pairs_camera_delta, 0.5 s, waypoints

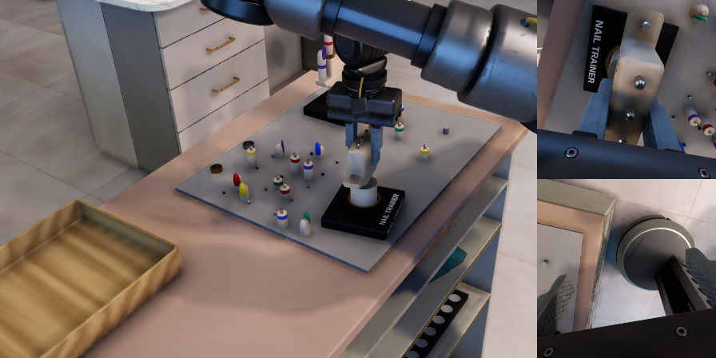R 586 -325 1198, 8 83 56, 97 5 -22, 110. L 161 -41 1068, 8 83 56, -90 -18 39, 28. Camera 708, -8 -83 -56

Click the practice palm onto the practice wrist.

R: position x=+0 y=+0 z=+0 | L: position x=+1 y=+10 z=+7 grip=-28
